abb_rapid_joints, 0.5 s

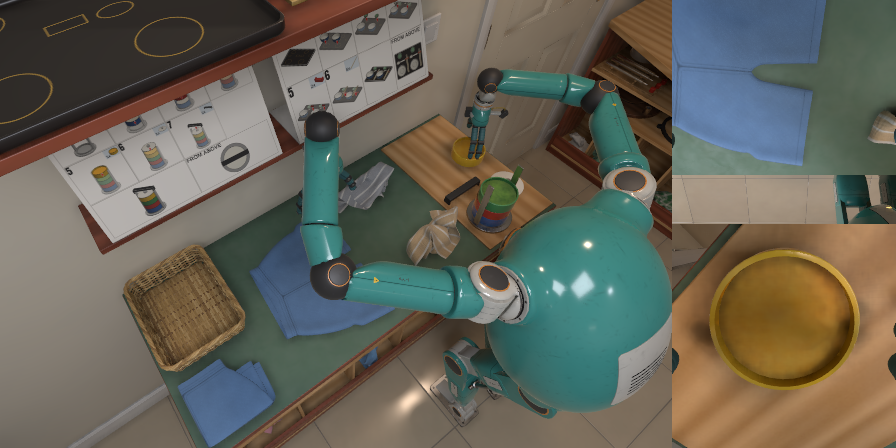R joints 102 67 -69 92 94 -91 -95, 554 -239 92, 0 0 -100, -80 60 0, 126, tips 0 -72 145, 12 71 147, -12 71 147. L joints 113 87 -57 91 -74 115 -55, 484 368 288, -1 0 -100, 0 -100 0, 126, tips 0 75 145, 12 -74 147, -12 -74 147. Torso joints 399. Base. Camera -90 689 1148, 48 -29 -83, -55 -84 -3
T_ROB_R: MoveAbsJ [102.2,67.4,-68.9,91.8,93.6,-91.2,-95.2], vmax, fine, tool0;
T_ROB_R: g_MoveTo 125.7;
T_ROB_R: Set_thumb [0.0,-72.0,145.4];
T_ROB_R: Set_index [11.5,70.8,146.6];
T_ROB_R: Set_middle [-11.5,70.9,146.6];
T_ROB_L: MoveAbsJ [112.8,87.5,-56.5,90.6,-74.2,114.8,-55.2], vmax, fine, tool0;
T_ROB_L: g_MoveTo 126.1;
T_ROB_L: Set_thumb [0.0,75.1,145.4];
T_ROB_L: Set_index [11.5,-74.1,146.5];
T_ROB_L: Set_middle [-11.5,-74.1,146.5];
Set_torso [398.6];
Set_base [0.0,0.0,0.0];

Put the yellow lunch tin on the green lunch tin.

T_ROB_R: MoveAbsJ [101.8,67.5,-70.7,92.3,93.3,-89.0,-95.0], vmax, fine, tool0;
T_ROB_R: g_MoveTo 126.1;
T_ROB_R: Set_thumb [0.0,-71.9,145.5];
T_ROB_R: Set_index [11.5,71.0,146.7];
T_ROB_R: Set_middle [-11.5,70.8,146.7];
T_ROB_L: MoveAbsJ [112.7,87.5,-56.6,90.6,-74.2,114.7,-55.2], vmax, fine, tool0;
Set_base [-0.2,0.1,0.0];
